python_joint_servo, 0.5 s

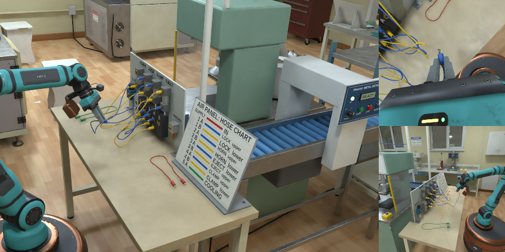R joints -9 -26 126 -28 69 -108, 447 -35 188, 28 -40 -87, -81 -58 0, 12. Camera -536 -1411 984, 68 59 -44, 68 -73 5
arm.servo_j([-0.165, -0.455, 2.201, -0.492, 1.200, -1.890])
arm.gripper.move(0.012)

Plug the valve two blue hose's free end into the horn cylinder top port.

arm.servo_j([-0.385, -0.333, 1.991, -0.446, 1.230, -2.046])
arm.gripper.move(0.000)
